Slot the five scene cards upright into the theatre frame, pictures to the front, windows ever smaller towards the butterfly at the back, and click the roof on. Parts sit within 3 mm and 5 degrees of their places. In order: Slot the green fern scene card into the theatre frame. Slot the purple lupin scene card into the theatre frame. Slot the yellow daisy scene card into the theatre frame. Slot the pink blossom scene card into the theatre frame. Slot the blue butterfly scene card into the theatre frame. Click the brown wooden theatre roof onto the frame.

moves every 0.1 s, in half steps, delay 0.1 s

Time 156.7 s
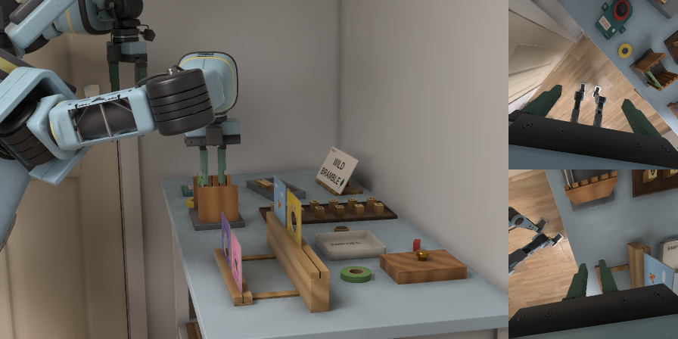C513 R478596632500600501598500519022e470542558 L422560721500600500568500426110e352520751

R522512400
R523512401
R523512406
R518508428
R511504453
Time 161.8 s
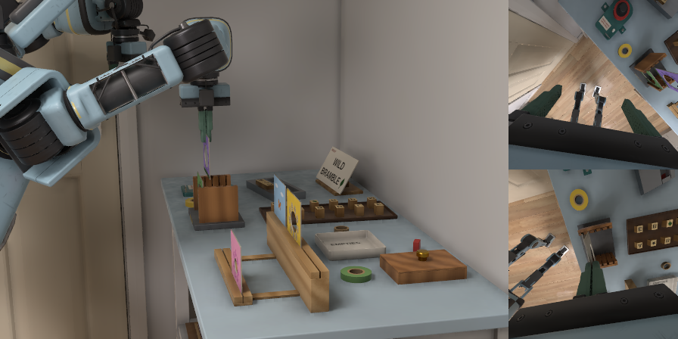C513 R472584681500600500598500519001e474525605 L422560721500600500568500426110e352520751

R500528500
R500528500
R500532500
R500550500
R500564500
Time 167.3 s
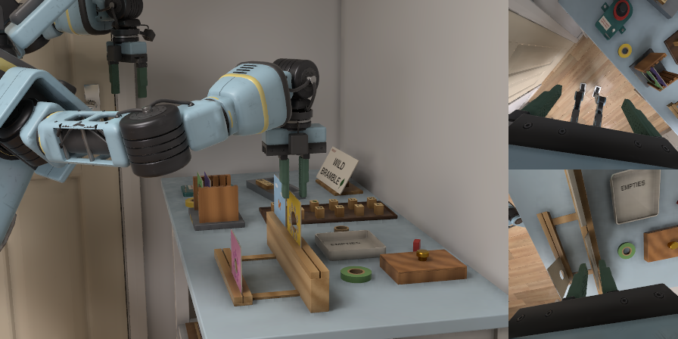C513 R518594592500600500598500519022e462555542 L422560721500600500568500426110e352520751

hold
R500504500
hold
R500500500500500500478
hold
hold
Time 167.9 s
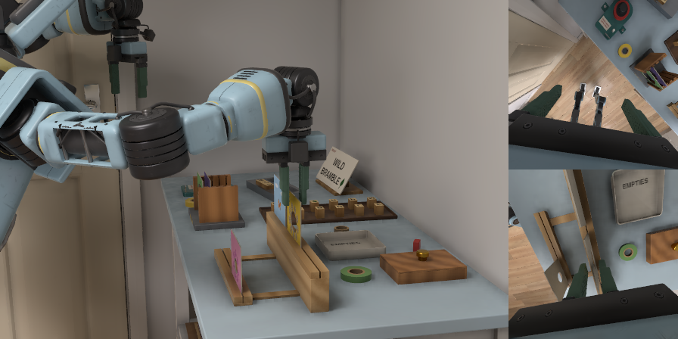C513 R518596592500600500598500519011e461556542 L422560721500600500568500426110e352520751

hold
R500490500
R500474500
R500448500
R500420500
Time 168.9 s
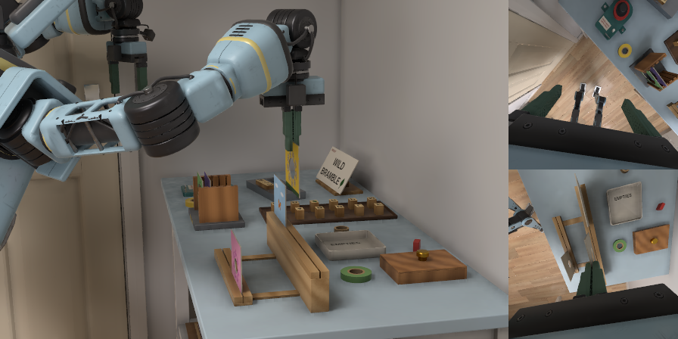C513 R516569595500600500598500519001e465546547 L422560721500600500568500426110e352520751

R455512598
R455516598
R455518598
R455518600e520480548
R454518600
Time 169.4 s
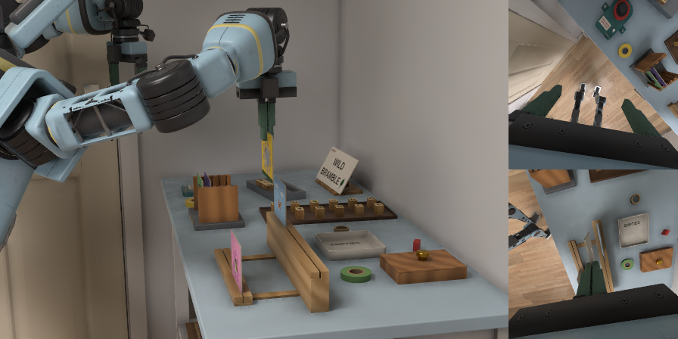C513 R505570620500600500598500519001e468538556 L422560721500600500568500426110e352520751

R453518599
R453518599
R455518598
R455518598
R455516598e511482581
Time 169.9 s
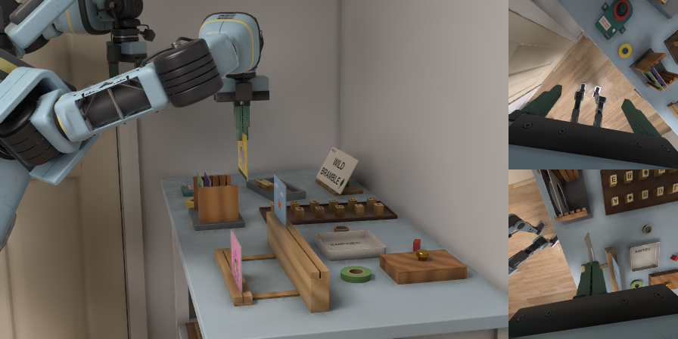C513 R491576650500600499598500519001e474529578 L422560721500600500568500426110e352520751

R455516598
R455518598
R456516595
R462512579
R475510556
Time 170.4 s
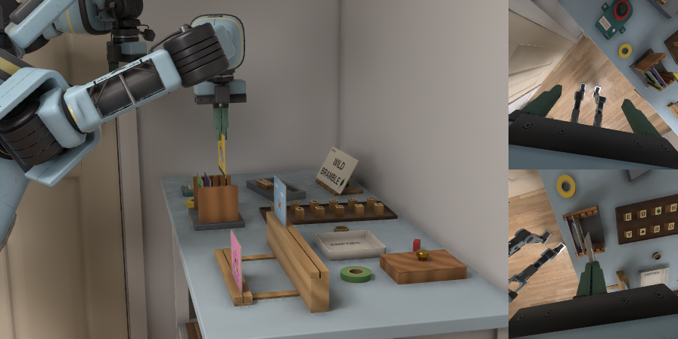C513 R478580677500600499598500519001e474525602 L422560721500600500568500426110e352520751

R487506530
R494502511
hold
hold
R501512497
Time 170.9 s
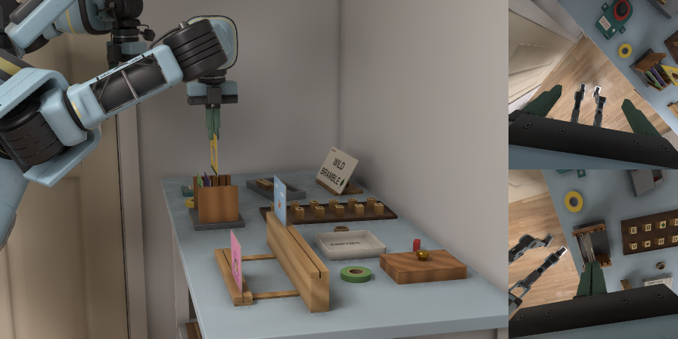C513 R476581683500600500598500519001e473525606 L422560721500600500568500426110e352520751

R501524497e507516497
R501528497
R502528499
R500530500
R500534500
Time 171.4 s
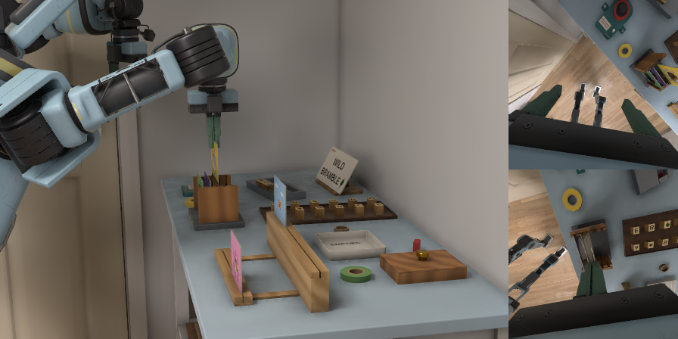C513 R476588682500600500598500519001e475528606 L422560721500600500568500426110e352520751

R502548499500502500500
R502564499
R500566500500500500500
R501554502
R500540500
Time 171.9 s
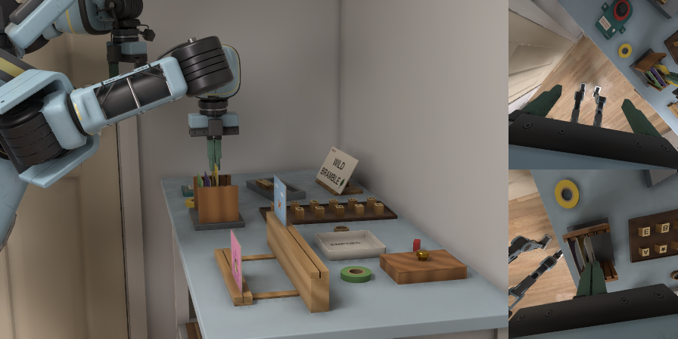C513 R476602682500600500598500519001e477534607 L422560721500600500568500426110e352520751

R500528500
hold
R500504500
hold
hold
R500500500
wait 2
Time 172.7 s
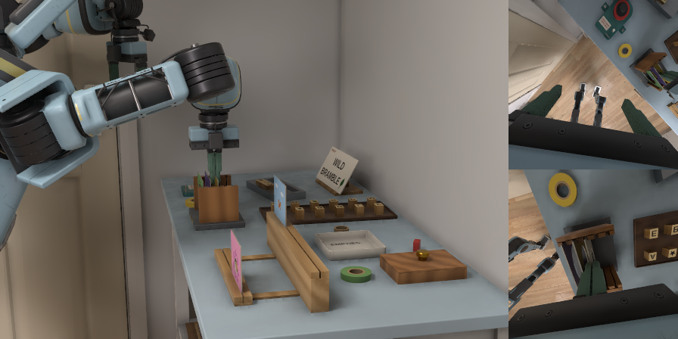C513 R476607682500600500598500519001e477535607 L422560721500600500568500426110e352520751

hold
R500500500500500500510
R500500500500500500509
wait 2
R500494500
R500480500
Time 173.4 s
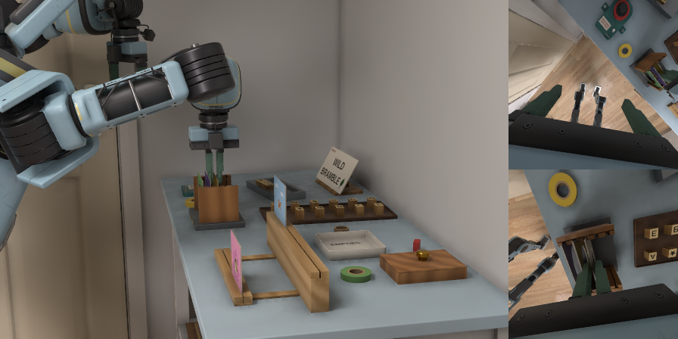C513 R476607682500600500598500519010e477535607 L422560721500600500568500426110e352520751

R500456500
R500426500
R502420481
R508450441
R514486406500500500512
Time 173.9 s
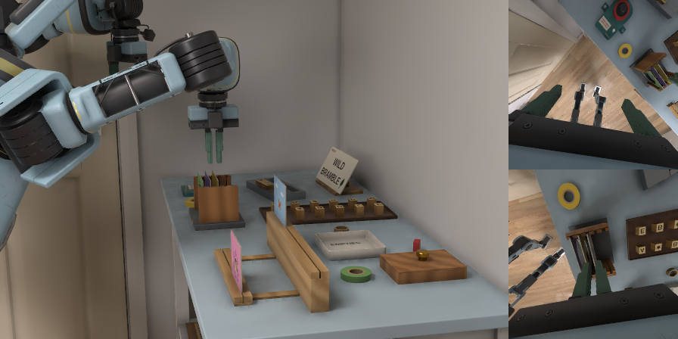C513 R476592679500600500598500519010e475528600 L422560721500600500568500426110e352520751

R518504391e505522392
R515510390
R514510392
R516510391
R516508391
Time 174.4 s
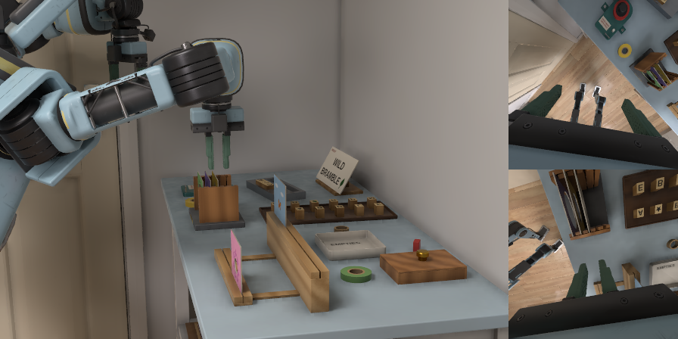C513 R480593650500600501598500519022e474536570 L422560721500600500568500426110e352520751

R516510391
R516510391
R516510391
R516508391
R515508390
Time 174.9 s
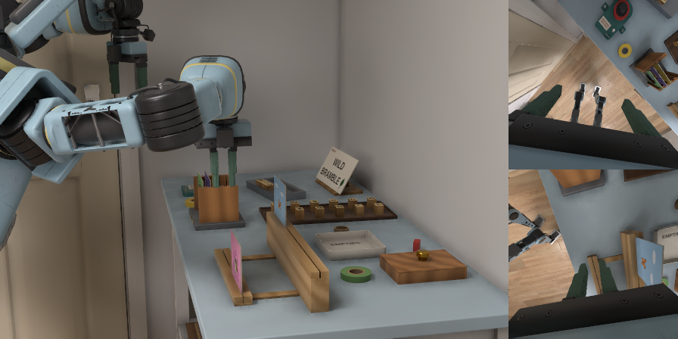C513 R484595623500600501598500519022e466549548 L422560721500600500568500426110e352520751

R515510390
R516510391
R518508391e442566456
R518508391e443550462
R517508393e444528464
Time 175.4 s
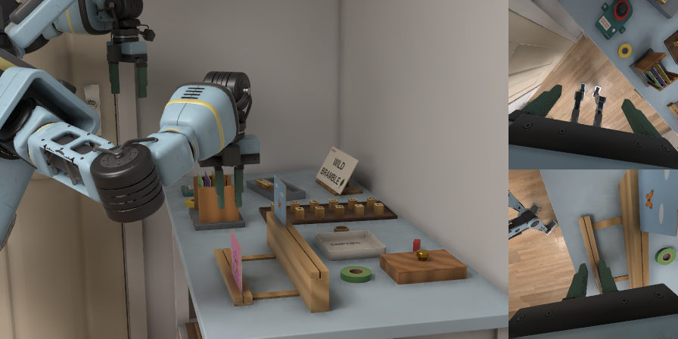C513 R488598590500600501598500519022e447573529 L422560721500600500568500426110e352520751

R514508406e447512467
R510504430e460498474
R507502457e478490486
R505500482e494496496
hold
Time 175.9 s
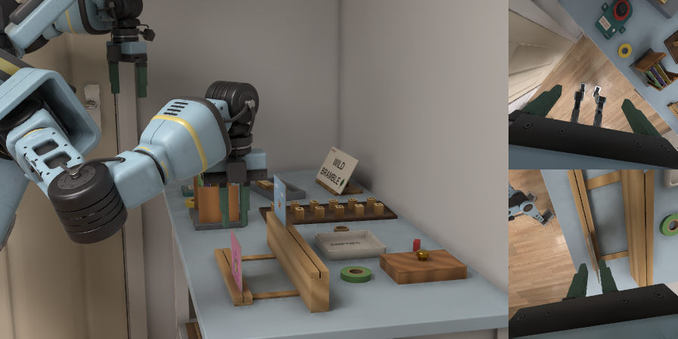C513 R491599571500600501598500519022e438574524 L422560721500600500568500426110e352520751

hold
hold
R498510501
R499522503e494494496
R501532502e487488491
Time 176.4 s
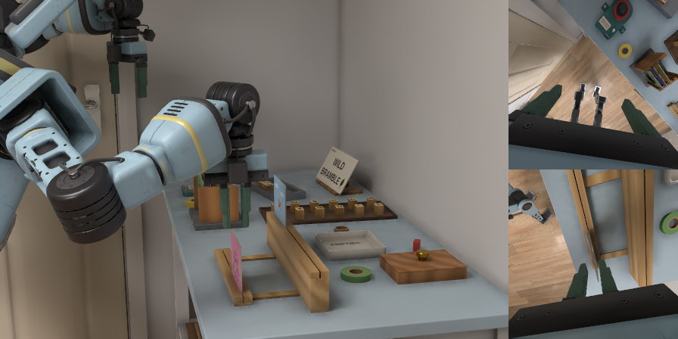C513 R491601571500600500598500519022e437574523 L422560721500600500568500426110e352520751

R500538500e488490492
R500534500
R500526500
hold
R500504500
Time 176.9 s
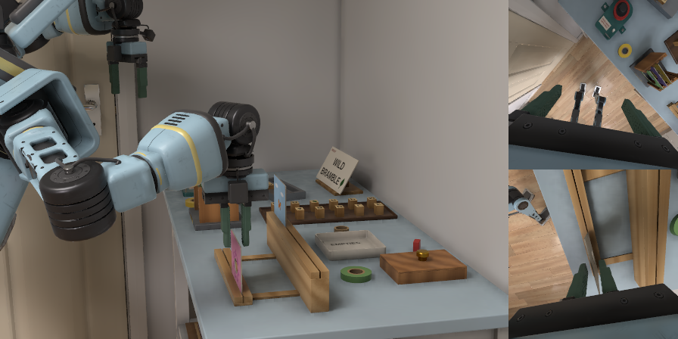C513 R491609571500600500598500519022e435573522 L422560721500600500568500426110e352520751

hold
R500500500500500500478
hold
hold
hold
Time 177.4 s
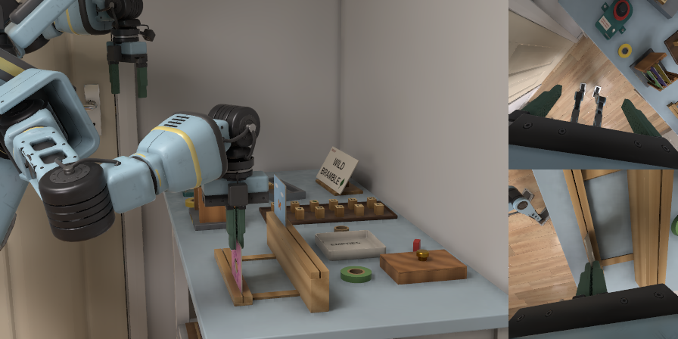C513 R491609571500600500598500519001e435573522 L422560721500600500568500426110e352520751

R500490500
R500474500
R499450503e513486505
R497422508e520466506
R492406521e532454512
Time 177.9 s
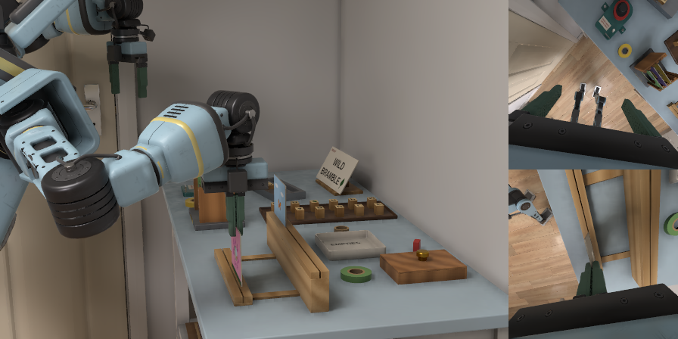C513 R491601571500600500598500519001e436572522 L422560721500600500568500426110e352520751

R484408542e539458517
R475426564e547462525
R468448583500502500500e550466532
R465472595e553472539 Le499498498
R464488600500502500500
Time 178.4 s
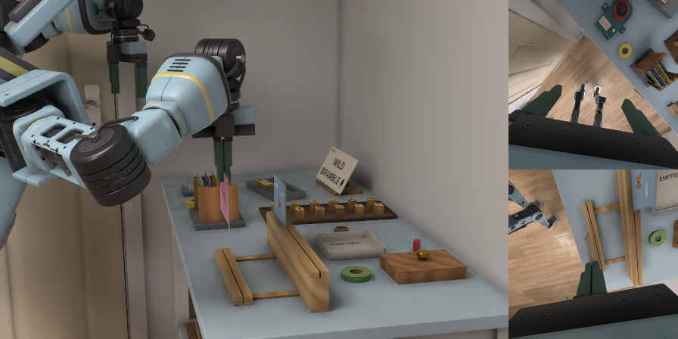C513 R485581588501600500598499518001e447561528 L422560721500600500568500426110e352520751

R463498601
R461498602501502502500
R461500602501502502500
R461500602
R461498602502502499500
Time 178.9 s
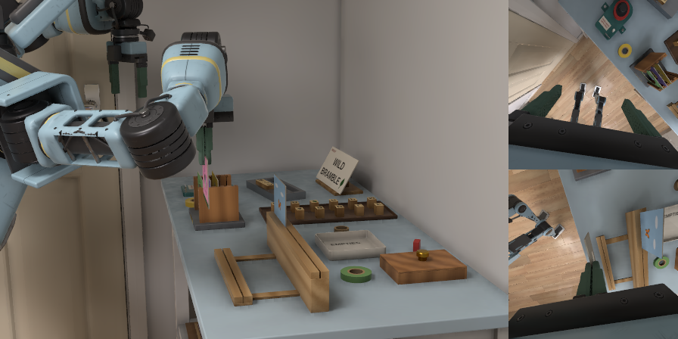C513 R474580616500600499599500516001e463555543 L422560721500600500568500426110e352519751

R462498603
R462500603501502502500
R463500601501502502500
R463498601
R461498602502502499500
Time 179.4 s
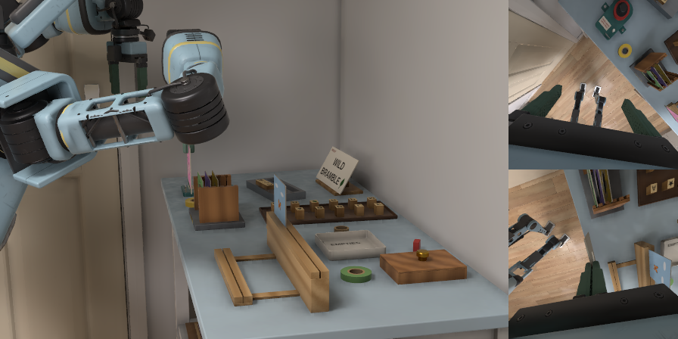C513 R464580644500600500599500515001e476546568 L422560721500600500568500426110e352519751

R462500599
R463500596501502502500e507480602
R469498582e501488590
R478500558e498492563
R488500532e498496534
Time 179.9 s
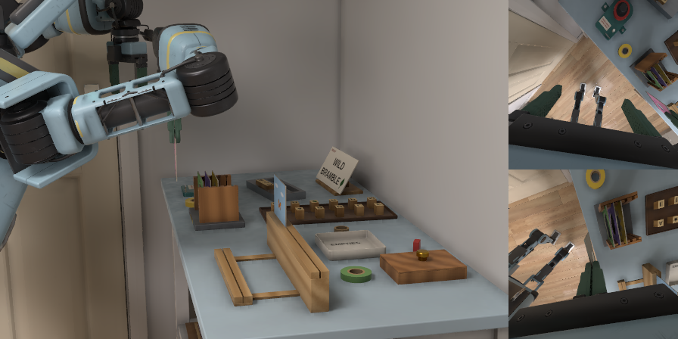C513 R455580669500600499599500513001e479539596 L422561721500600500568500426110e352520751

R494500511
hold
hold
R502498499
B504498501
B514491504
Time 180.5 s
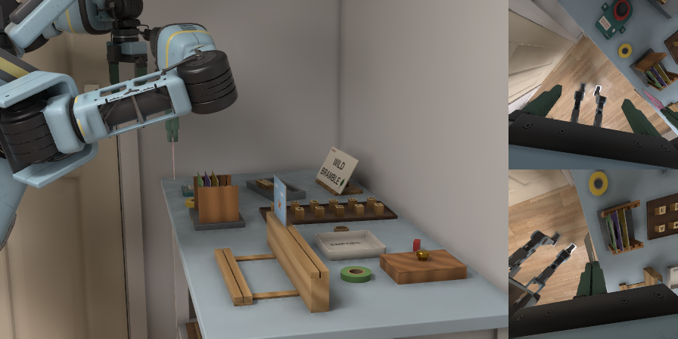C513 R454580671500600500599500513001e479538600 L422560721500600500568500426110e352519751

B527483508
B538476512
B543473513
B541474512
B534479510
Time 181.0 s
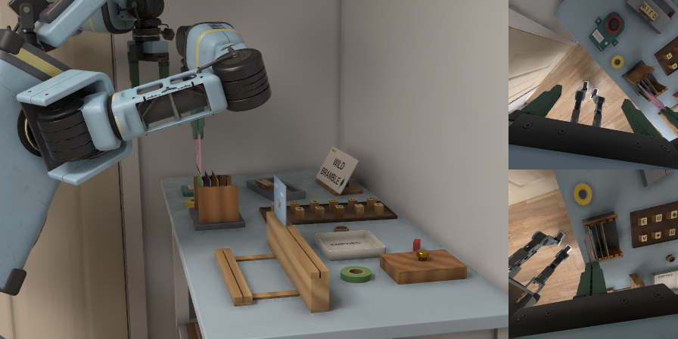C513 R473580679500600500599500517001e503538610 L439561728500600500570500429110e370519755

B521487507
hold
hold
hold
hold
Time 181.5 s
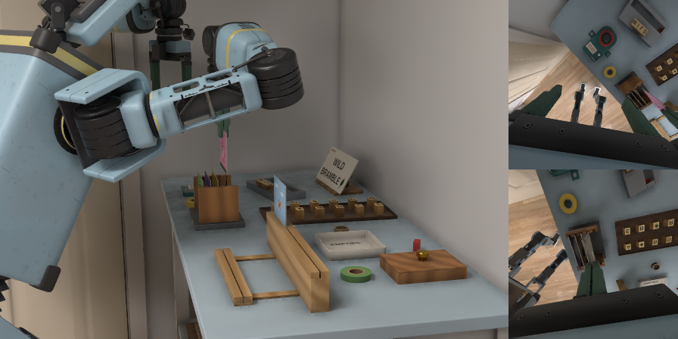C513 R480579683500600500598500519001e509538613 L445560731500600500572500430110e374519757

hold
R503502501
hold
hold
hold
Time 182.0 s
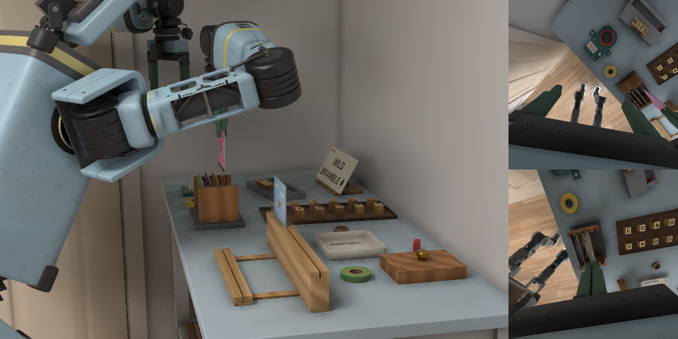C513 R480580683500600500598500519001e509538613 L446560731500600500572500430110e374519757

R502514499
R502526499
R502532499
R501532502
R501532502
